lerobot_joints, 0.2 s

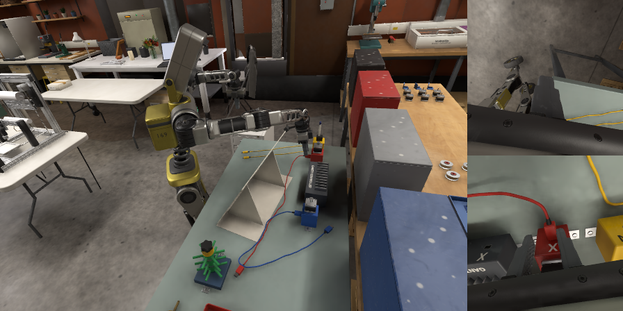R joints 91 5 -120 40 101 -71 66, 623 -139 952, 13 -17 -98, 53 84 -8, 33. L joints 87 74 -80 115 92 -97 -82, 379 330 1062, 0 0 -100, 84 -55 0, 0. Torso joints 485. Base. Camera 73 -1121 1719, 13 81 -57, 97 -23 -10
{"right_j1.pos": 91.1, "right_j2.pos": 4.9, "right_j3.pos": -119.6, "right_j4.pos": 39.7, "right_j5.pos": 101.3, "right_j6.pos": -71.5, "right_j7.pos": 66.5, "right_grip.pos": 30, "left_j1.pos": 86.6, "left_j2.pos": 74.0, "left_j3.pos": -79.7, "left_j4.pos": 115.5, "left_j5.pos": 91.8, "left_j6.pos": -96.8, "left_j7.pos": -81.7, "left_grip.pos": 0, "t1.pos": 484.9, "forward.pos": 0.0, "left.pos": 0.0, "turn_left.pos": 0.0}

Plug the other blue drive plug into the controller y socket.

{"right_j1.pos": 96.4, "right_j2.pos": 13.9, "right_j3.pos": -118.2, "right_j4.pos": 51.7, "right_j5.pos": 102.0, "right_j6.pos": -73.0, "right_j7.pos": 65.6, "right_grip.pos": 30, "left_j1.pos": 86.9, "left_j2.pos": 74.0, "left_j3.pos": -79.5, "left_j4.pos": 115.4, "left_j5.pos": 92.0, "left_j6.pos": -97.1, "left_j7.pos": -81.7, "left_grip.pos": 0, "t1.pos": 482.5, "forward.pos": -0.1, "left.pos": 0.0, "turn_left.pos": 0.0}
